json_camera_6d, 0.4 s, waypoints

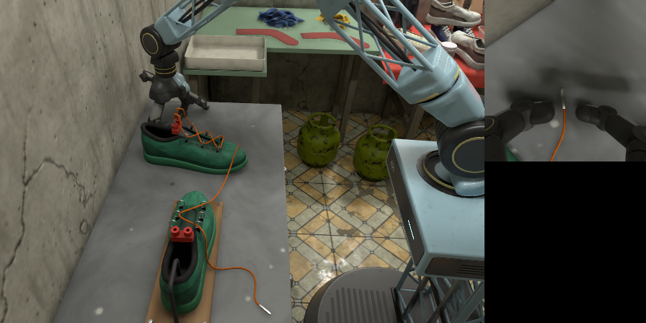R -215 -114 1195, -1 75 66, 58 -53 62, 24, tips 0 -25 158, 30 125 157, 0 23 160, -30 125 157. Camera 701, 1 -76 -65
{"arm": {"position": [-0.215, -0.114, 1.195], "rotation": [-0.814, -0.386, 0.434, 0.581, -0.530, 0.617], "gripper": 0.024, "thumb": [0.000, -0.025, 0.158], "index": [0.030, 0.125, 0.157], "middle": [0.000, 0.023, 0.160], "ring": [-0.030, 0.125, 0.157]}}

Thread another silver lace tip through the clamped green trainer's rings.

{"arm": {"position": [-0.219, -0.112, 1.200], "rotation": [-0.821, -0.382, 0.424, 0.570, -0.532, 0.626], "gripper": 0.025, "thumb": [0.000, -0.025, 0.157], "index": [0.030, 0.124, 0.157], "middle": [0.000, 0.023, 0.160], "ring": [-0.030, 0.125, 0.156]}}
